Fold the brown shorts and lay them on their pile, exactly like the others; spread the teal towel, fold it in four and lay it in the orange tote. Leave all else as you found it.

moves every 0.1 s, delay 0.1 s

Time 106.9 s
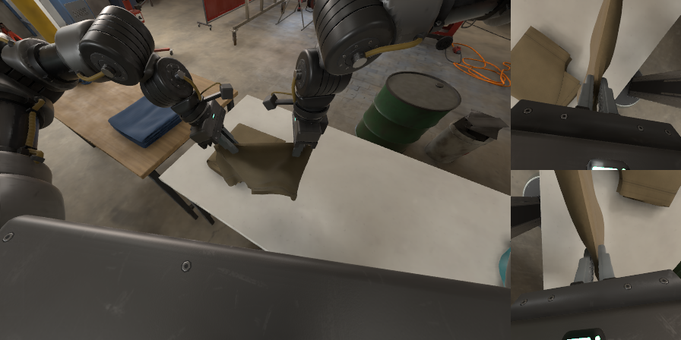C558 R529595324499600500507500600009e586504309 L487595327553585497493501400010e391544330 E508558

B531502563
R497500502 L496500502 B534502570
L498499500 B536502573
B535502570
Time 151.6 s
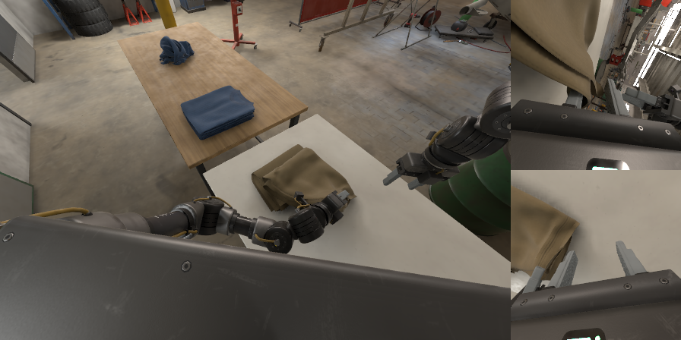C558 R614623313500600500598500478065e651535269 L576638309576537554530407521032e463630290 E508558

R494507503500519500500 L497503500
R494508502500519500500 L497503500500500500493
R494508503500519500500 L498503500
R494508503500519500500 L498503501500500500493
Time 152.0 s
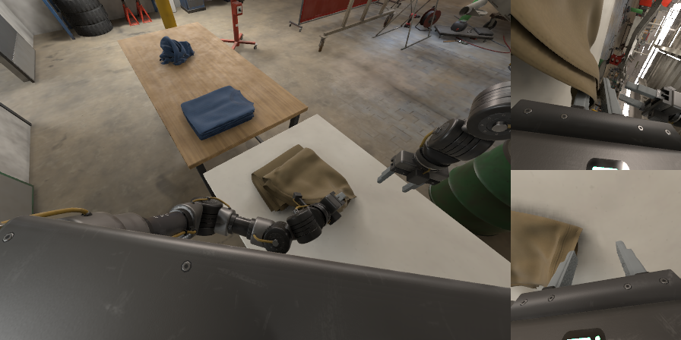C558 R612626314500600500589500454065e650535272 L576639309576537554530407521017e462630290 E508558

R493509502500519500500 L497503501
R492509502500519500500 L497503501500500500496
R492509502500519500500 L497503500
R492509501500518500500 L497503500
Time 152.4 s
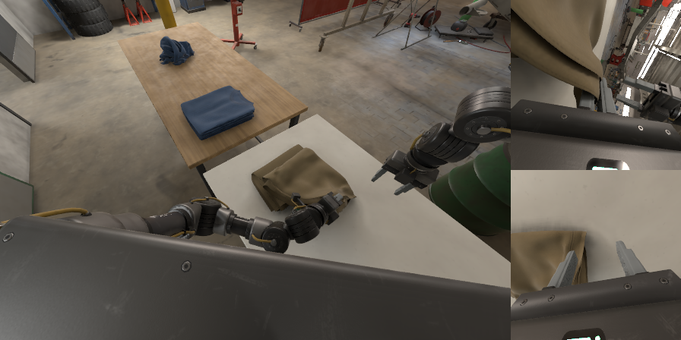C558 R610629315500600500575500434065e649538275 L575640309576537554530407521006e460631290 E508558

R493508501500515500500
R494506500500511500500 L499501500
R497503500500506500500
hold
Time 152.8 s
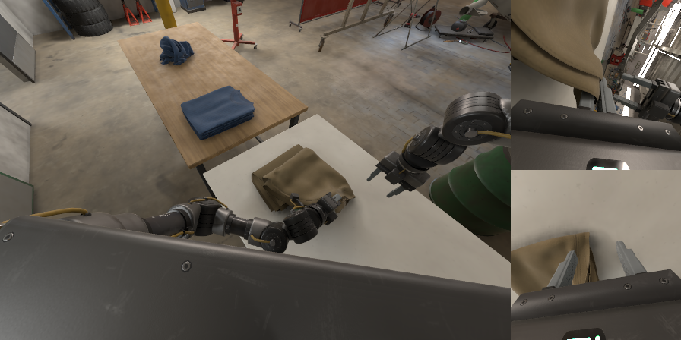C558 R607633315500600500559500419065e647540277 L574642309576537554530407521006e460631289 E508558

hold
R500499500
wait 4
R496503500501500500500e499498502
R492507501502500501497
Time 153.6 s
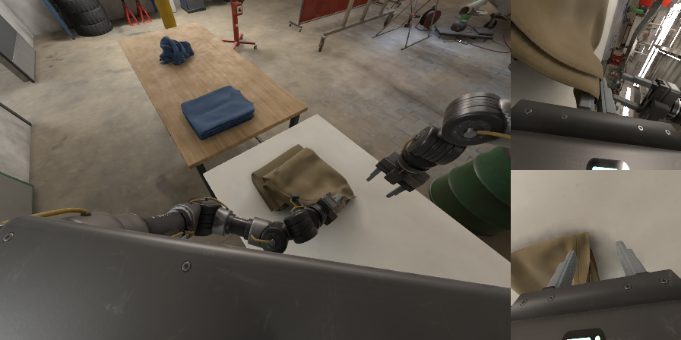C558 R607633315500600500558500419065e647540278 L574642309576537554530407521006e460631289 E508558

R488511503502500501500
R485515504502500502500
R484517505503500502500 L499500500
R485519504504500502497
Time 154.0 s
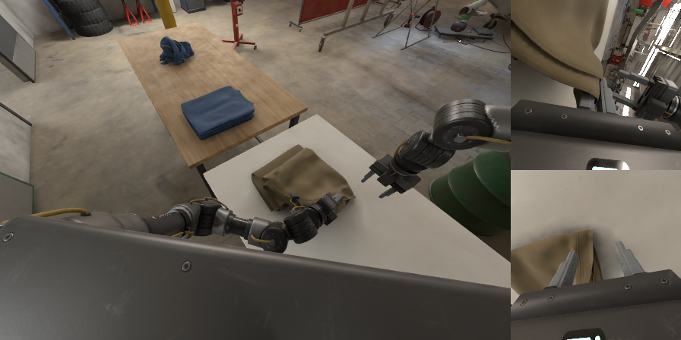C558 R603637316499600502558502419062e646542280 L574642309576537554530407521006e460631290 E508558

R488518503504500502500
R490518502503500503500
R492518502503500503500
R494520502503500502500
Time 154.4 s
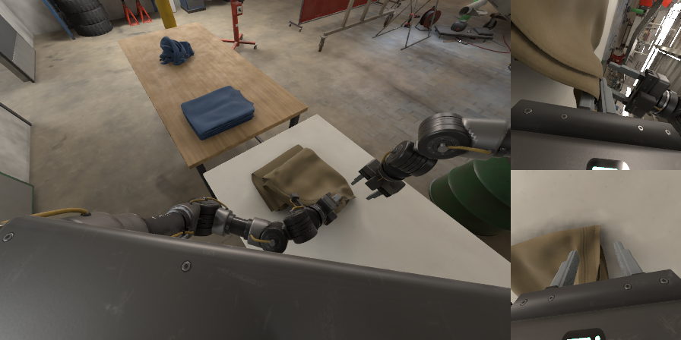C558 R598644318496600507558508419059e645547282 L574642309576537554530407521006e459631289 E508558

R497520501
R499520501
R500520500
R500521500e499511502
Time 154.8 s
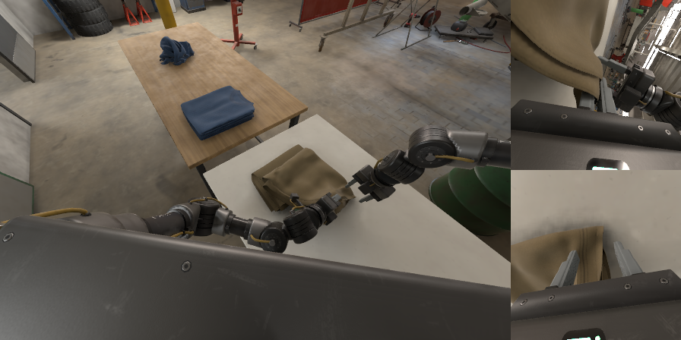C558 R596652318494599509558511419059e645553283 L574642309576537554530407521006e459631289 E508558

R500522500e498510503
R500521500
R500518500
R500513500
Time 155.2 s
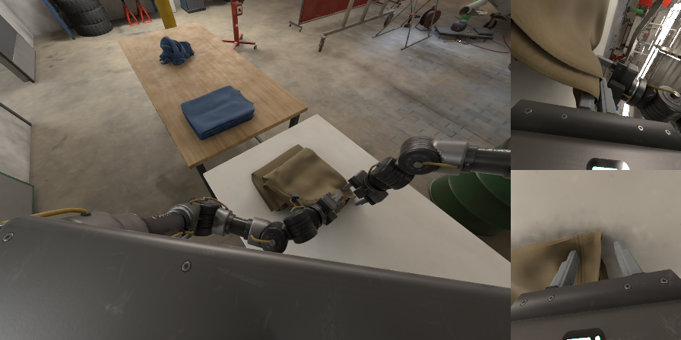C558 R596661318494599509558511419059e643558284 L574642309576537554530407521006e459631289 E508558

R501508499
hold
hold
R501503500
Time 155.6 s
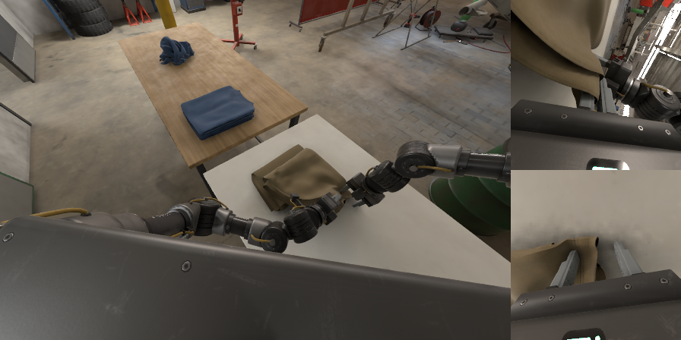C558 R596664318493599510558512420059e643560284 L574642310575537554531407522006e460631290 E508558

hold
R501503500500501499491
R500503501500501500500
R499503502501501500485
R498503504501500501500
R498503505502500501480
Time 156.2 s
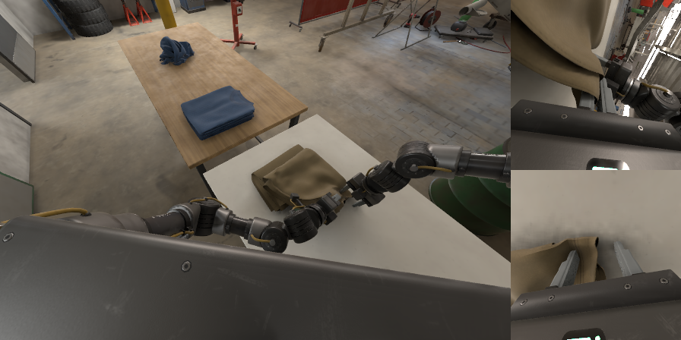C558 R596664319493599510558513419059e643560284 L574642310575538554531407522006e460631290 E508558

R497503506502501501500
R499502504502501501491
R499502503502501501500
R500503502502501501497
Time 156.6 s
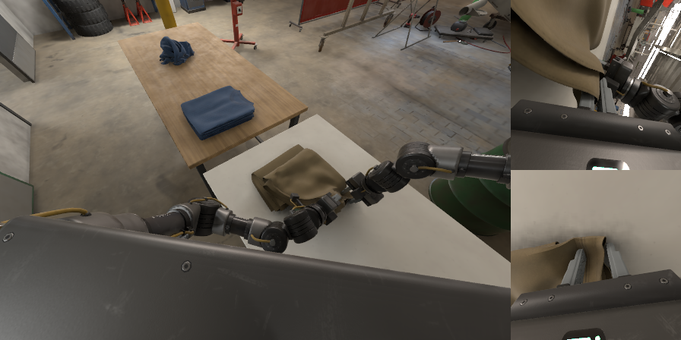C558 R595664320491599512558515420036e644560283 L574642310575538554531407522006e460631290 E508558

R499502503502500501500
R500502503502500501496
R499502503
R500502502502501500495
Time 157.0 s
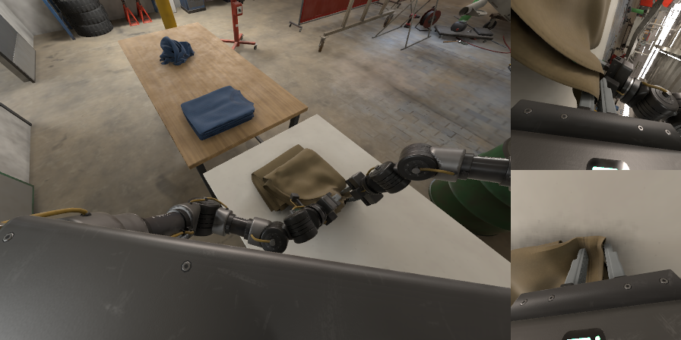C558 R594664321489598515557519420028e645561282 L574642310575537554531407522006e460631290 E508558

R499502502502500500500
R500502501502500501494
R500502501
R500502501501501501493
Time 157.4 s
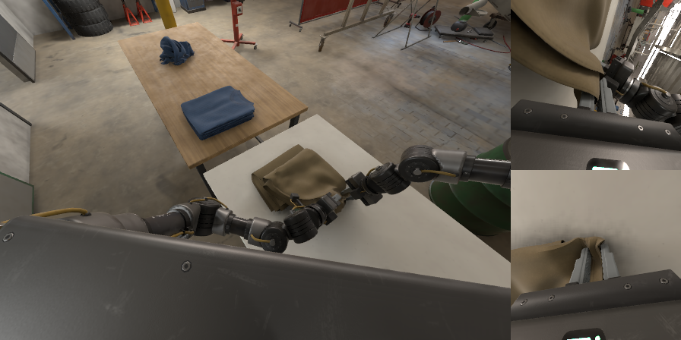C558 R594664321488598517557521421019e645561281 L574642310575537554531407522006e460631290 E508558

R500502502502500501500
hold
R501502501501500500500
hold
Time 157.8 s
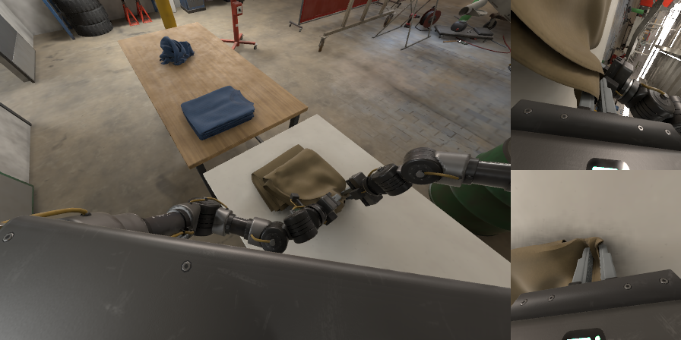C558 R593664322485597520557525421013e646562279 L574642310575537554531407522006e460631290 E508558

hold
R501502501500500499495
hold
R501502501500501499496
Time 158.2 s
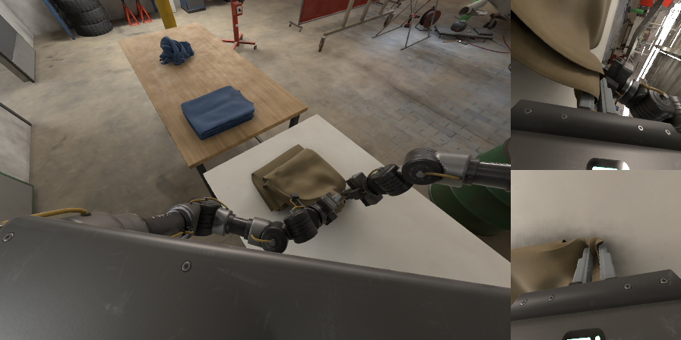C558 R593664322485597520557525421011e647562279 L574642310575537554531407522006e460631290 E508558

hold
R500503500500500500495
R501503500500500500495
R501502500
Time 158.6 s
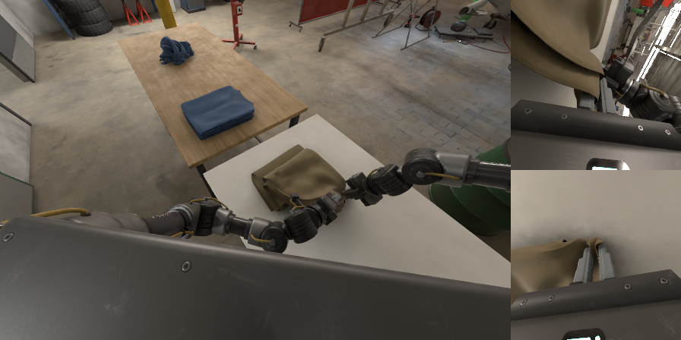C558 R593664322485597520556525421009e647562279 L574642310575537554531407522006e460631290 E508558

hold
hold
R501504500499500499500
hold
hold
